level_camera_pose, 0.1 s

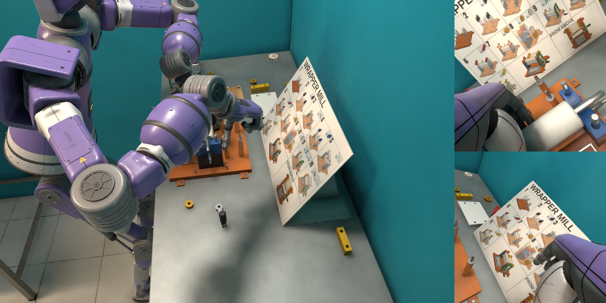R -3 645 693, -1 100 0, 81 0 59, 72, tips 15 -12 123, 16 106 124, 6 44 74, -10 40 66. L -119 753 868, -21 98 -2, -97 -22 -7, 39, tips 16 -19 124, 21 -73 125, 5 -73 126, -13 -73 122. Base. Camera 878, -5 71 70, 100 7 0
R499661423499600500581500559072t500500500i500500500m500500500r500500500 L470688467479598498403478493039t500500500i500500500m500500500r500500500 B500500500

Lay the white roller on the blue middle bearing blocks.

Rt500501500r500500501 L470687467479598498403478493045t500505500i500495500m500495500r500495500
